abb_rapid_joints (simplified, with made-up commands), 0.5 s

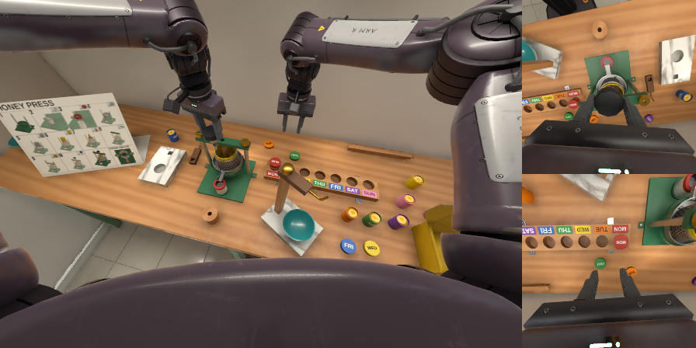R joints 112 15 -121 68 -74 28 153, 597 -131 222, 0 0 -100, 21 98 0, 39. L joints 126 24 -122 91 -73 32 122, 522 131 286, 0 0 -100, 52 85 0, 51. Torso joints 809. Base. Camera 127 -3 656, 54 -2 -84, -4 -100 0
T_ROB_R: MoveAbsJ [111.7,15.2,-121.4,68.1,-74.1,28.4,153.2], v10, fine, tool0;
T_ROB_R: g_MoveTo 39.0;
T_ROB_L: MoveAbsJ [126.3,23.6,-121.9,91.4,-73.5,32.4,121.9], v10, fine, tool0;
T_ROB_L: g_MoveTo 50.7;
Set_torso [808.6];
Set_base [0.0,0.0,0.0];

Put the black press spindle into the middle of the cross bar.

T_ROB_R: MoveAbsJ [111.8,15.3,-121.3,68.4,-74.1,28.3,153.3], v10, fine, tool0;
T_ROB_L: MoveAbsJ [122.3,14.9,-123.9,75.3,-74.3,36.0,144.3], v150, fine, tool0;
T_ROB_L: g_MoveTo 41.3;
Set_base [0.0,-0.1,0.0];
